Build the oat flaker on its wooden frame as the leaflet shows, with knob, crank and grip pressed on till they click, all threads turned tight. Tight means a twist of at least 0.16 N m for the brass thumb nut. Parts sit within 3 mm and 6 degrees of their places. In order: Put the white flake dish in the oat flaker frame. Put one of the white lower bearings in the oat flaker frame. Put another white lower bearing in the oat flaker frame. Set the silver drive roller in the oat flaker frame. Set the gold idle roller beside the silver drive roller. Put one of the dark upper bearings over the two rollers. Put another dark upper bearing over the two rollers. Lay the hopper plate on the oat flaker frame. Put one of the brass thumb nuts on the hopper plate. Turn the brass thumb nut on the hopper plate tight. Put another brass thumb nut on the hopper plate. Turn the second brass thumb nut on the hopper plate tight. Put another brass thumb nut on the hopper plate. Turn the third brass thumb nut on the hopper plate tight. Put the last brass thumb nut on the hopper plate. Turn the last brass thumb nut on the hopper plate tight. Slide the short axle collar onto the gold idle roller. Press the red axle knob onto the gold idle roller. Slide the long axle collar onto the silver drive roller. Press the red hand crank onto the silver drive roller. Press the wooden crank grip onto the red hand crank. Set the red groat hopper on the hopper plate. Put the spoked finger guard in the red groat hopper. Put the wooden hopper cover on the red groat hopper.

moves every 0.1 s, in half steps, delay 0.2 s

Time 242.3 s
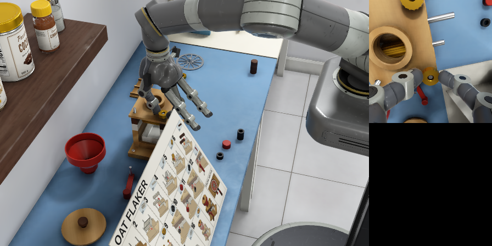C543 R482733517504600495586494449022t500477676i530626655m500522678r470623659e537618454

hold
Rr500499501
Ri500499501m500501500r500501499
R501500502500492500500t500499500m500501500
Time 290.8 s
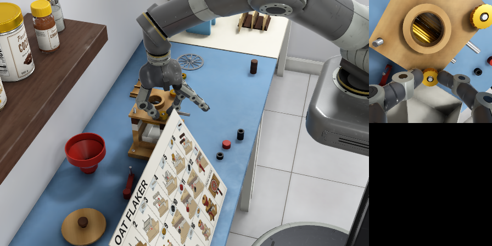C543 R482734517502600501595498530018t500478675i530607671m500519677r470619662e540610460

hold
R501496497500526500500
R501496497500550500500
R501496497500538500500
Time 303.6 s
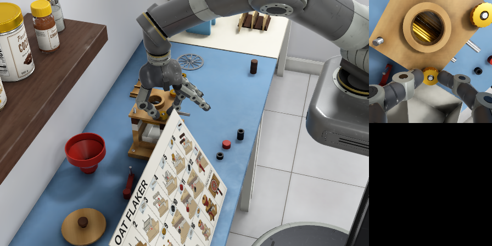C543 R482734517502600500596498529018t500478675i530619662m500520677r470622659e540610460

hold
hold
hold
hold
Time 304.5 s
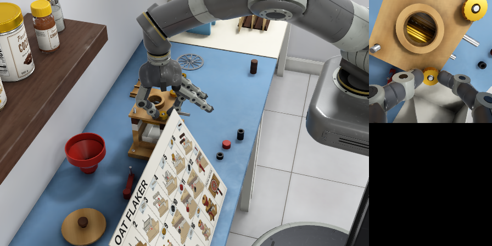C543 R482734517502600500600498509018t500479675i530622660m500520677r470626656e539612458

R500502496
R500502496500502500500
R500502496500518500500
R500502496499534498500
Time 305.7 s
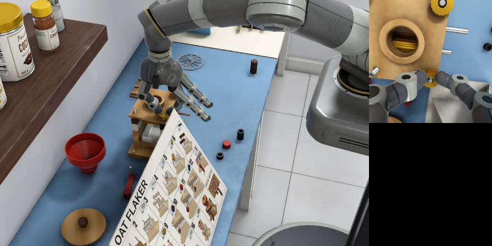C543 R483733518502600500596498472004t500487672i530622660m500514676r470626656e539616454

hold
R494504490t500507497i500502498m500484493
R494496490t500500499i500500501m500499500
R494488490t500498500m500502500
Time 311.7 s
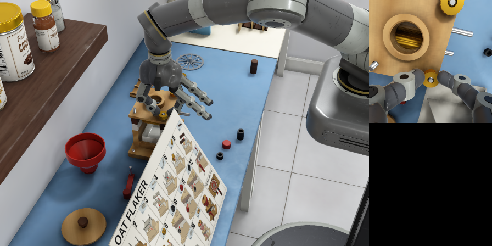C543 R482734518501600501599499489017t500480674i530626656m500520677r470626656e539614456

R498502489497526499500
R496502486497510499500
hold
hold
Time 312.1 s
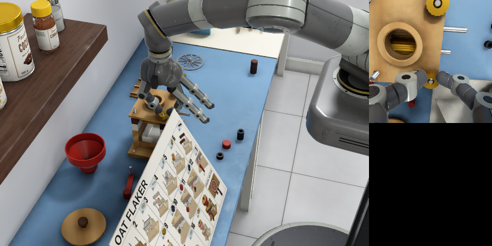C543 R483733519501600500596499472004t500487671i530626656m500515675r470626656e539616454

R494502487t500510495m500477489
R494494487t500503499m500492497
R494488487t500499500m500501500
R495482489t500498500m500502500
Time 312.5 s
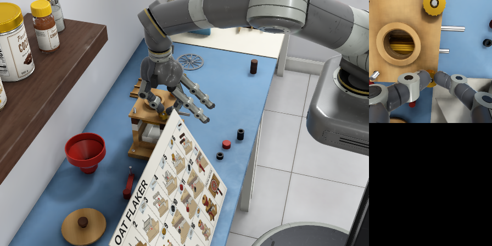C543 R483733519502600500596498471004t500487672i530626656m500515675r470626656e539615454

Rt500496500m500504500
R498496501t500490502m500508501
Rt500488503i500499501m500508502r500499501
R501500502t500489503m500507502
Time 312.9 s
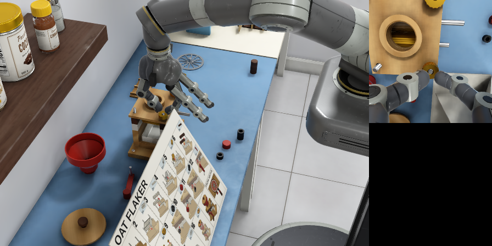C543 R482730517502600500596498471010t500485672i530626656m500518676r470626656e540614454

R503500501500494500500
R500500500500468500500t500495502m500503501
R500502500500440500500
R500500500500426500500
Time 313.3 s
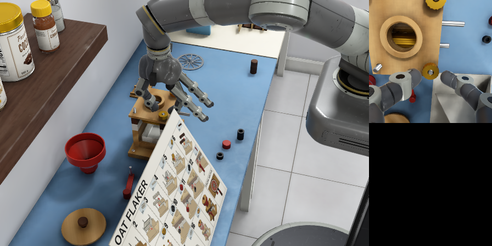C543 R482730517502600500597498476028t500474675i530625657m500525678r470625657e540613455

R500502500500428500500
R500514500500456500500t500499500e497494514
R500526500e491512501
R500520500e492512498
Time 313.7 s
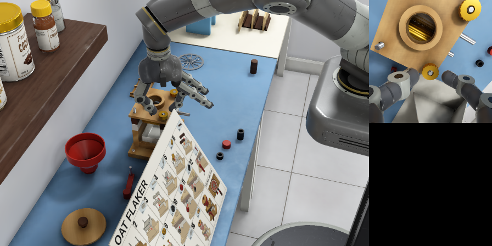C543 R482731517502600501596498527032t500472676i530625657m500526678r470625657e541608461

hold
R503500501
hold
hold
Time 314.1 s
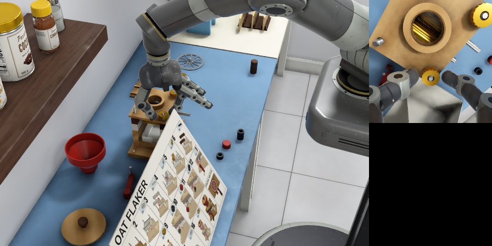C543 R482734517502600501596498529032t500471676i530625657m500526678r470625657e540610460

hold
R500500500t500505500m500495500
hold
Rm500495500
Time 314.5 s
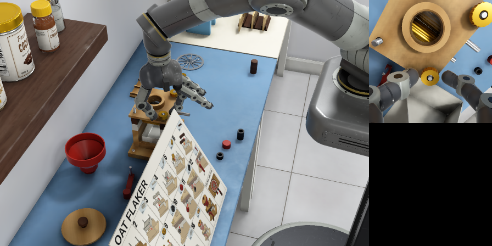C543 R482734517502600501596498529028t500473676i530625657m500524678r470625657e540610460

Rt500505500m500495500
Rt500505500m500499500
Rt500504499m500493498r500499501
Rt500512495i500495504m500479491r500495504
Rt500520491i500493506m500466484r500493506
Rt500523489i500493506m500464481r500493506
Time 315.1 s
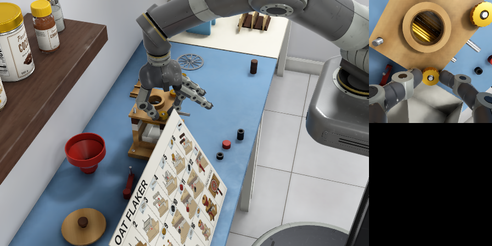C543 R482734517502600501596498529020t500477676i530624658m500521678r470623658e540610460

Rt500523490i500492506m500464482r500492506
Rt500523490i500492506r500492506
Ri500492506r500492506
Ri500492505r500492505
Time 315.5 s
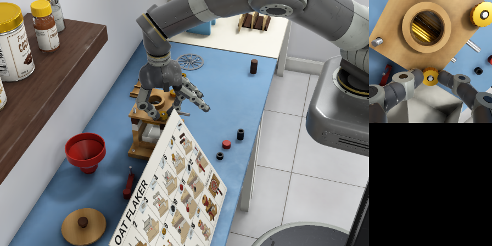C543 R482734517502600501596498529018t500478675i530614666m500520678r470614666e540610460

Ri500511491r500511492
Ri500512491r500511492
Ri500513490r500511492
Ri500508493r500505495
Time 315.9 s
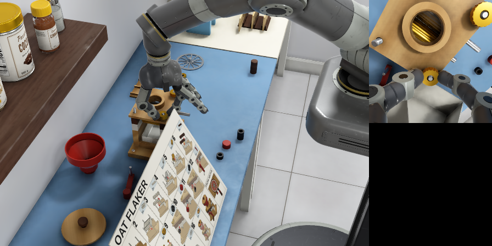C543 R482734517502600501596498529018t500478675i530618663m500520678r470618663e540610460

Rr500505496
hold
hold
hold
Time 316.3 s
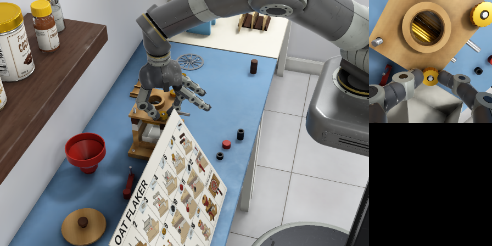C543 R482734517502600501596498529018t500478675i530625656m500520678r470621660e540610460

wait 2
R500498500500536500500
R500498500500566500500
R500498500501550502500
R500498496498518501500
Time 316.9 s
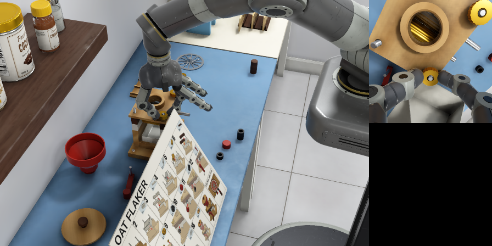C543 R482734517502600501599498511019t500478675i530626656m500520678r470622659e539613457

hold
hold
R500498493500510500500
R500498493500518500500
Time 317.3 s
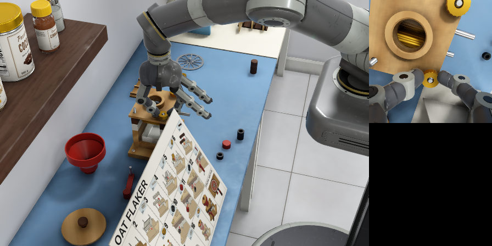C543 R482734518502600500600498496017t500479675i530626656m500519678r470622659e539614457

R498498494498512501500
R498500494498504501500
hold
hold
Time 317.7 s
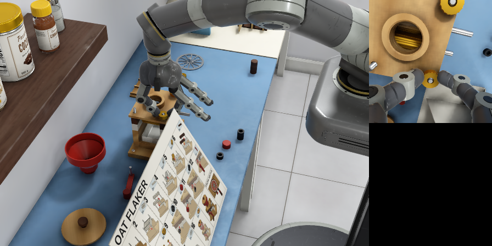C543 R482734518502600500599498489017t500479675i530626656m500519678r470622659e539614456

R499498491t500517493m500472488r500504497
Rt500506498m500490497r500501499
Rt500499500m500501500r500499501
Rt500498500m500502500
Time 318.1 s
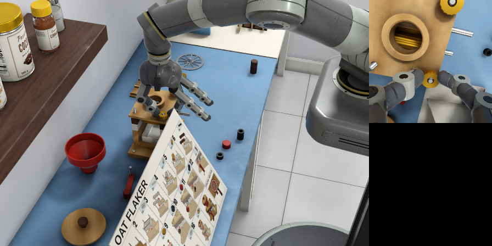C543 R482734518502600500599498489018t500478675i530626656m500520678r470624658e539614456

Rt500497500m500502500
Rt500496499m500502499
R500500500t500494500i500499501m500505499r500501499
hold
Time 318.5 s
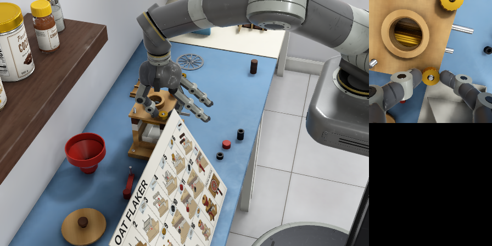C543 R482734517502600500599498488025t500475675i530626656m500523678r470622659e539614455

Rt500497501m500503500r500502498
hold
Rr500503497
hold
Rr500504496
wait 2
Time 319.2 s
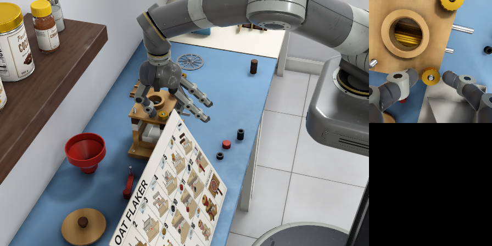C543 R482734517502600500599498488034t500470676i530625657m500527678r470622660e539614456

R500476500
R500456500500498500500
R502460503500482500500
R501478509500464500500
R499486520497446499500
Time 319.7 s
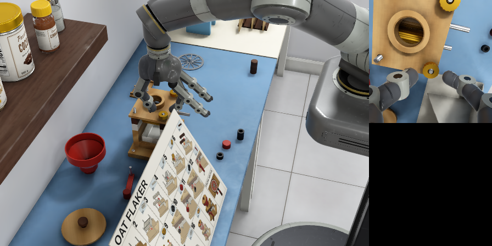C543 R482727517501600500600499494034t500470676i530625657m500527678r470622660e542610457

R501488531497432499500
R502490548497426499500
R503494560497426499500
R501500568497426499500
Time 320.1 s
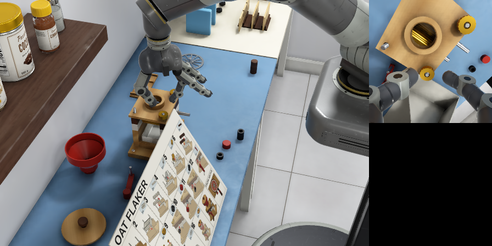C543 R482725524502600499591498541034t500470676i530625657m500527678r470622660e542603468

R503502572497428502500
R503502572497428502500
R506504572498426501500
R505508571498426501500
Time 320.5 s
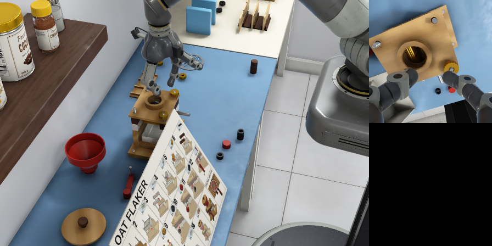C543 R483725539502600498554500584034t500470676i530625657m500527678r470622660e540600484

R505510568497426502500
R507512567497426502500
R510516567498428501500
R510522565498428501500e494512558
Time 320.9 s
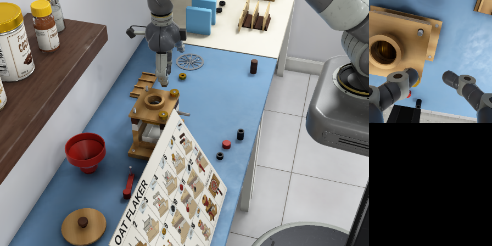C543 R484728555503600498500503600034t500470676i530625657m500527678r470622660e539600500

R512526563498426501500e494514558
R512528563499426503500
R512528563499426503500
R512530563498426501500
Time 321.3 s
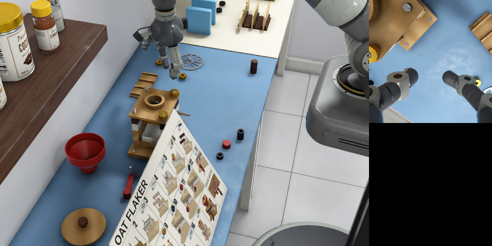C543 R486733569503600498446503584034t500470676i530625657m500527678r470622660e538603514

R512532563498428501500
R512532563498428501500
R514532562499426503500
R514532562498426504500
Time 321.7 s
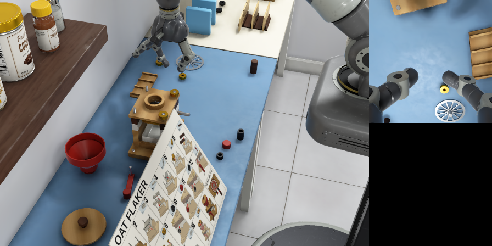C543 R489740583504600498409504541034t500470676i530625657m500527678r470622660e538608529

R517534563498426504500
R516534566500428504500
R515534564500428504500
R515534557500426504500
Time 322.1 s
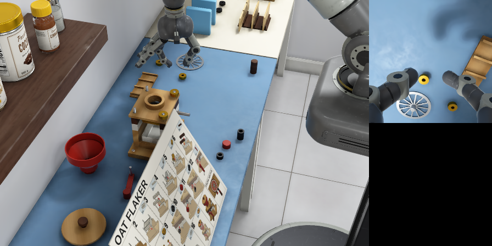C543 R492748597502600499401502485034t500470676i530625657m500527678r470622660e542613544

R513536551500426504500
R509536540502430503500
R505534526501436502500e512526533
R503526512501448502500e506518520
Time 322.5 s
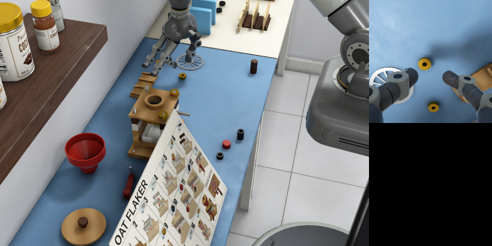C543 R495756608501600499424500435034t500470676i530625657m500527678r470622660e546620557

R503520505501464502500
R501510502501482502500
hold
hold
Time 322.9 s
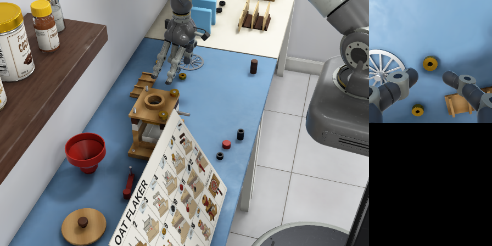C543 R495760610500600500447500415034t500470676i530625657m500527678r470622660e548623560

hold
R500518500
R500538500
R499542498
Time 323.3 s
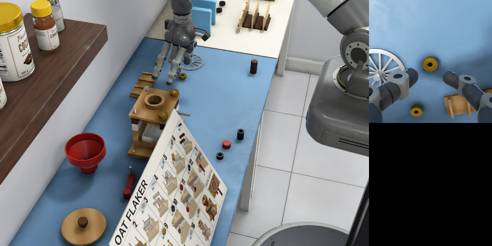C543 R495762610500600500446500416034t500470676i530625657m500527678r470622660e547624561

R499532498
R502524499
R500520500
R500512500
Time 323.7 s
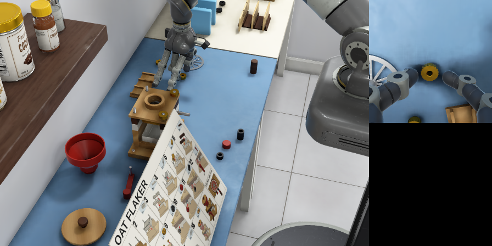C543 R495769610500600500446500416034t500470676i530625657m500527678r470622660e545630562

hold
hold
Rt500504500m500497500r500503497
Rt500505500m500496500
Rt500505500
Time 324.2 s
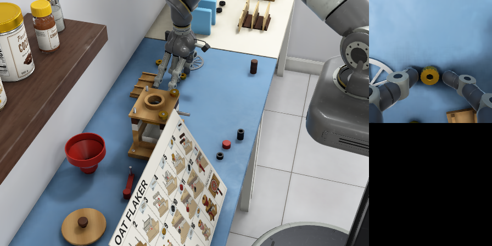C543 R495771610500600500446500416034t500470676i530625657m500527678r470622660e545630563

Rt500505500m500496500
Rt500505500m500496500
Rt500505500m500496500
Rt500504499i500499501m500495499r500503497
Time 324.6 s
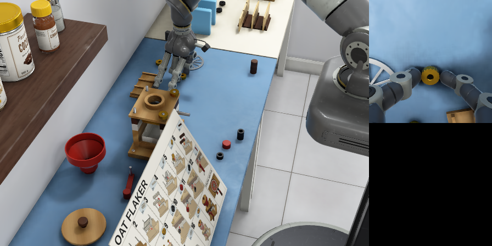C543 R495771610500600500446500416024t500475676i530625657m500523678r470621660e545630563

Rt500512495i500494505m500481492r500500499
Rt500517493i500501499m500474489r500505495
Rr500505495
Rt500515494m500476490r500505496
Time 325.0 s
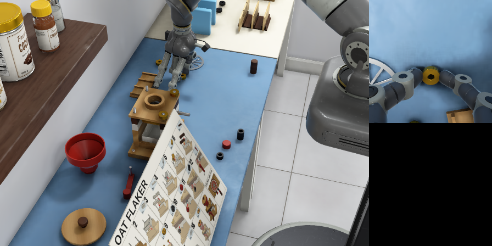C543 R495771610500600500446500416020t500478676i530622659m500521677r470618662e545630563

Ri500502498r500505496
hold
Rr500505495
hold
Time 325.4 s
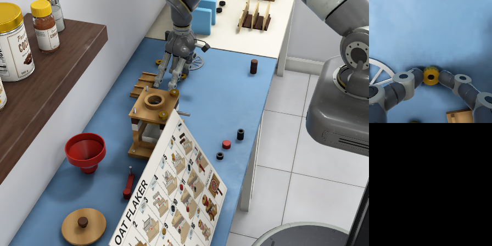C543 R495771610500600500446500416019t500478675i530626656m500521677r470622659e545631563

hold
hold
hold
R500476500500498500500
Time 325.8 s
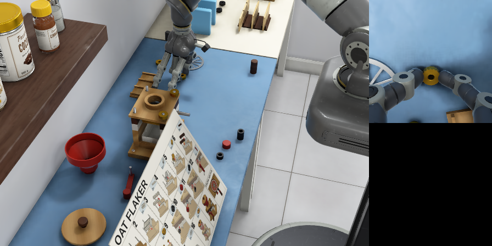C543 R495771610500600500446500416019t500478675i530626655m500521677r470626655e545631563

R498450497500492500500
R491434482499478498500
R485432465497464499500
R475432450497456499500
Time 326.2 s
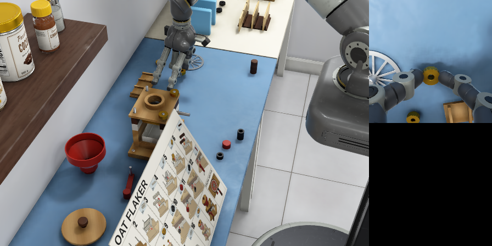C543 R494762608500600500453500412019t500478675i530626655m500521677r470626655e547624561

R469432437496454498500
R466432429494456499500
R465432427494456499500
R467432426496456500500
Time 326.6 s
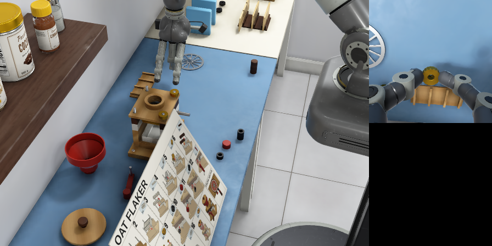C543 R488747595500600498485498401019t500478675i530626655m500521677r470626655e550614555

R469434425496456500500
R467442419496456500500
R465452416498456501500
R464464411500454500500
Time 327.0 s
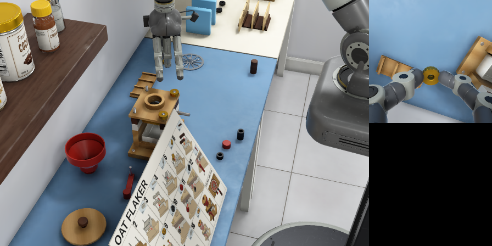C543 R481733578501600495520495402019t500478675i530626655m500521677r470626655e552605547

R462472408501454502500
R462484408504456502500
R467494415506458501500
R473502432503466501500
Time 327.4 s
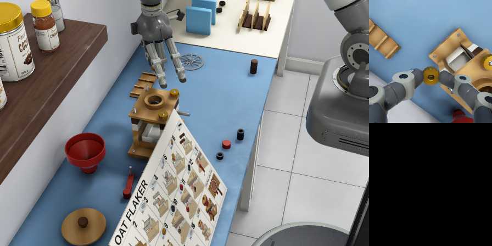C543 R473726559501600498552498415019t500478675i530626655m500521677r470626655e551601540

R481504455501478502500
R492504479501488502500
hold
hold
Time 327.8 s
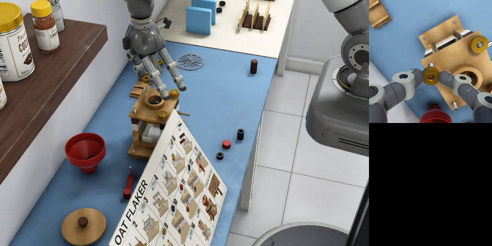C543 R469727548500600500567500426019t500478675i530626655m500521677r470626655e548601536

hold
R500510500
R501520502
R501522502e488508496
R500516500e491506494
